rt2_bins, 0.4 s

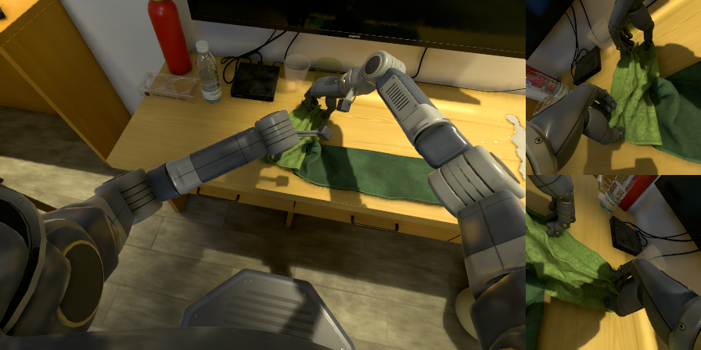R 676 -37 519, 8 1 -100, 44 90 4, 26, tips 15 29 123, 21 70 125, 4 70 125, -13 70 122, -28 72 109. L 523 62 517, 1 1 -100, -97 -22 -1, 39, tips 15 -18 124, 21 -71 125, 4 -72 125, -12 -70 122, -28 -72 109. Camera 96 13 1105, 49 10 -86, 20 -98 0

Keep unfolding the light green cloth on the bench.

0 124 104 128 128 131 78 154 128 126 128 128 128 128 128 129 129 128 128 128 128 128 128 150 130 128 129 128 77 198 128 124 128 128 130 128 128 129 128 128 129 128 128 129 128
